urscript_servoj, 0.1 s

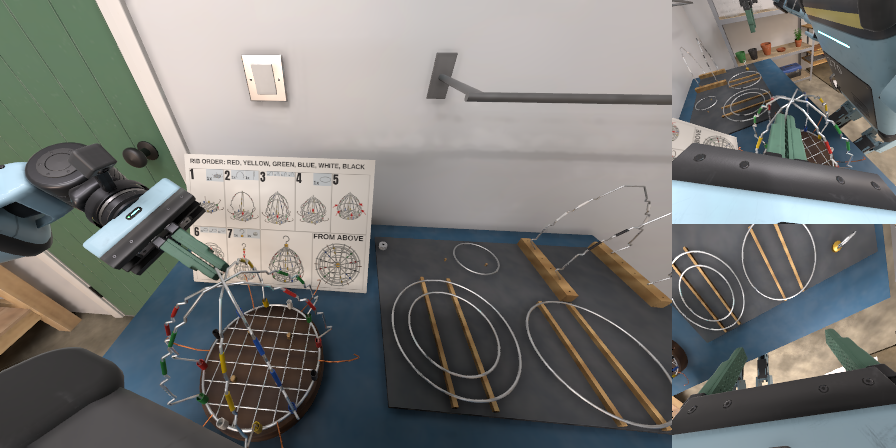R joints 145 71 -81 118 -66 114 -127, 383 -354 275, -1 0 -100, -1 -100 0, 110. L joints -46 90 83 129 157 -63 -91, 335 225 246, -11 -93 -36, -92 24 -31, 1. Torso joints 355. Base. Head 18 40. Camera 213 27 465, 73 24 -64, 31 -95 0
servoj([2.5343, 1.2387, -1.4098, 2.0559, -1.1485, 1.9938, -2.2091]) # right
rq_move(0) # right
servoj([-0.7950, 1.5660, 1.4545, 2.2464, 2.7451, -1.1024, -1.5959]) # left
rq_move(252) # left
set_torso([0.355])
set_base([0.000, 0.000, 0.0000])
set_head([0.3151, 0.6994])

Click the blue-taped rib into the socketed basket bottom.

servoj([-0.7954, 1.5660, 1.4540, 2.2457, 2.7453, -1.1029, -1.5968]) # left
rq_move(224) # left
set_head([0.3165, 0.6994])
